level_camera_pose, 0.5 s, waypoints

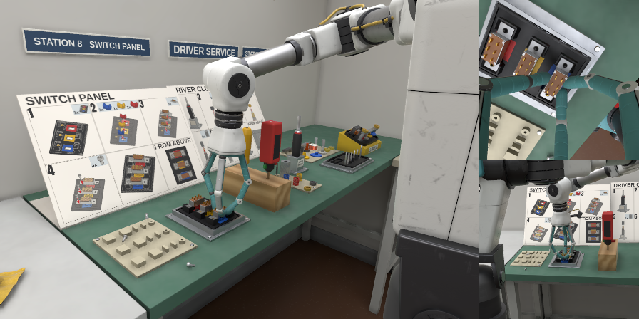R -27 336 676, -4 100 5, 75 6 -66, 13, tips 0 -18 199, 7 8 197, -7 8 197. Camera 377, 1 30 95, 100 -4 0
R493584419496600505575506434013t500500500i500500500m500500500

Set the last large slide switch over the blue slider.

R493584419496600504575506434018t500497500i503502500m498501500
